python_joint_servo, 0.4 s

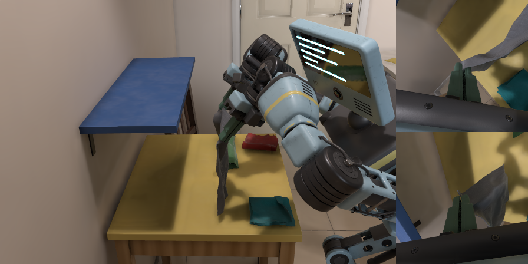R joints 152 21 -65 95 -102 110 -22, 571 -79 269, 59 1 -80, -80 -3 -59, 2. L joints 160 28 -77 101 85 -100 8, 567 105 259, 61 -1 -80, -71 -46 -54, 2. Torso joints 176. Base. Camera 563 1013 715, 7 -90 -44, -100 -6 -5
right.servo_j([2.661, 0.358, -1.140, 1.665, -1.788, 1.915, -0.382])
right.gripper.move(0.002)
left.servo_j([2.792, 0.491, -1.339, 1.757, 1.481, -1.751, 0.147])
left.gripper.move(0.002)
torso.move(0.176)
base.move(0.000, 0.000, 0.000)

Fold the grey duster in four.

right.servo_j([2.659, 0.365, -1.142, 1.679, -1.783, 1.914, -0.424])
right.gripper.move(0.003)
left.servo_j([2.806, 0.478, -1.339, 1.718, 1.492, -1.770, 0.070])
left.gripper.move(0.003)
